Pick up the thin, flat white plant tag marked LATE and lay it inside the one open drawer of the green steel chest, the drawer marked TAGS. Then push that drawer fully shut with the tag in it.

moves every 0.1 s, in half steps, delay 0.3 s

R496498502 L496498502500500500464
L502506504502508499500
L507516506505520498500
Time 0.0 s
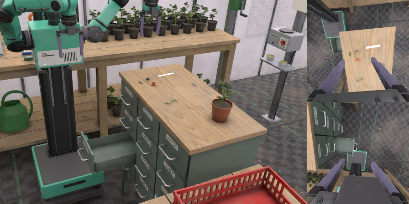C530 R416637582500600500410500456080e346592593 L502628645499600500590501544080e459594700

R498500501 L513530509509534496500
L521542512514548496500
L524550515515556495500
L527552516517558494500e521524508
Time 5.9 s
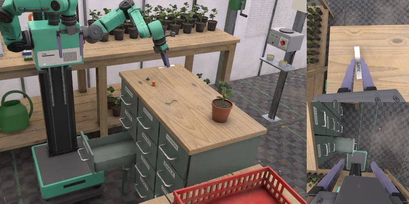C530 R416637582500600500410500456080e346592593 L529675656532593519551500414016e470612708

hold
L496496502
L496496502
L496496502
hold
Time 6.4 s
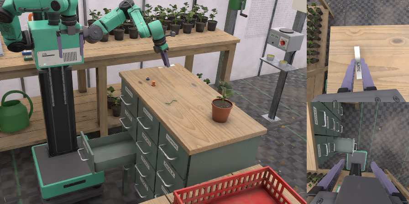C530 R416637582500600500410500456080e346592593 L529674656532593519551500414016e470612708

hold
L492496486495504504500
L489496470487508510500
L485494452481512515500
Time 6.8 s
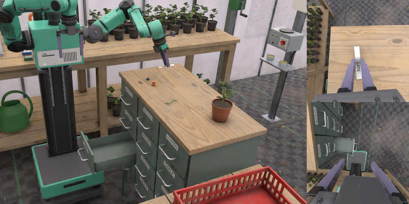C530 R416637582500600500410500456080e346592593 L528674656532593519551500414016e469612708

L482494440475516518500
L479492433473516519500
L474490428471516519500
L469492426471518519500
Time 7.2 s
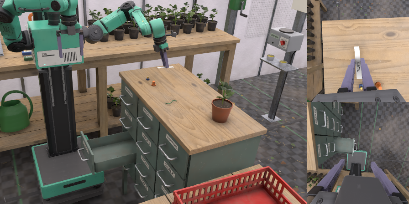C530 R416637582500600500410500456080e346592593 L526673648525597507546495411015e471614707

L464492424471518519500
L455492419471518519500
L448494414471516519500
L438496412473516519500
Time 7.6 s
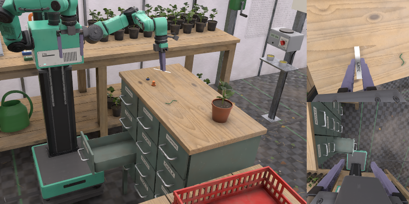C530 R416637582500600500410500456080e346592593 L521672632510598485536482408015e476621706

L427496412477516517500
L419498418483514516500
L415502424491512513500
L412506430500510511500
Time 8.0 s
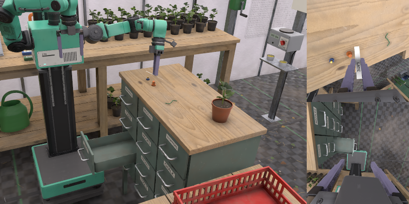C530 R416637582500600500410500456080e346592593 L510671614494594466528469409015e481632701

L403508436510510508500
L400510444519510507500e501530401
L402512452526512504500e499502404
L413516462532510503500e494486408
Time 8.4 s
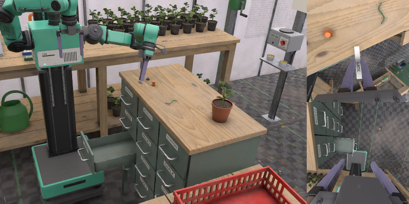C530 R416637582500600500410500456080e346592593 L492672598482591464523468408016e485651686

L426518472536510501500e488478411
L439522481538508501500e484476421
L450522485538508501500e480472426
L456524489536506501500e478466431
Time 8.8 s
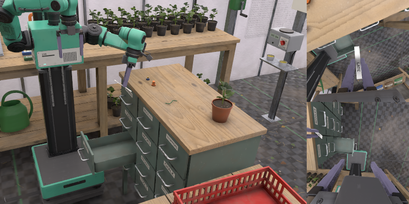C530 R416637582500600500410500456080e346592593 L472675588477596485517489402015e485654665

L460526494537506499500e476460441
L463528497537504499500e471458441
Re501502497 L467528500537504499500e464458439
L470534502536502497500e458464440
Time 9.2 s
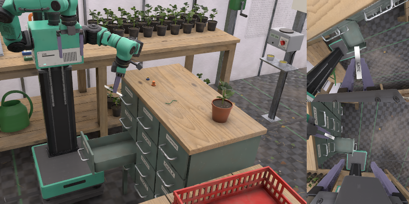C530 R416637582500600500410500456080e346592593 L462681585477596514511517402015e481647649

L473538503537500494500e446470434
L472546506537498494500e437484434
L472552506536494493500e427500434
L472564510534490487500e423514440
